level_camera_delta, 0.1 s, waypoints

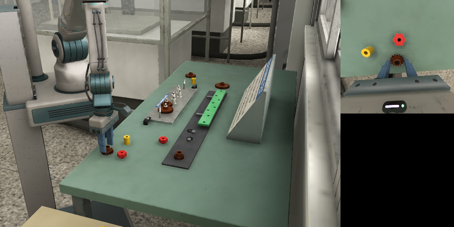R -216 602 1014, 0 100 1, -33 1 -94, 40. Base. Camera 632, 0 43 90, 100 0 0

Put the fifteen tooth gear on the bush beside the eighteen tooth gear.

R500506500500499500500 B500500499
